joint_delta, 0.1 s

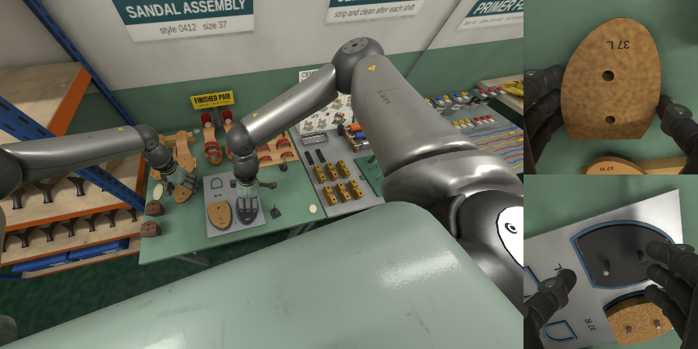R joints 94 20 -117 116 -64 -8 22, 397 -68 81, -1 1 -100, -95 32 1, 64, tips 0 -41 145, 23 39 146, 0 41 147, -23 39 146. L joints 87 25 -120 80 -59 3 37, 568 185 18, 0 0 -100, 33 95 0, 81, tips 0 49 145, 23 -47 147, 0 -50 146, -23 -48 147. Torso joints 831. Base. Head -19 58. Camera 121 -22 703, 50 -17 -85, -33 -94 0

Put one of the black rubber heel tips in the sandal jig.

R504539512500482510639501t500499500i500501500m500500500r500501500 L514500494517499505519486t500488499i500505500m500509500r500508500 B500500500
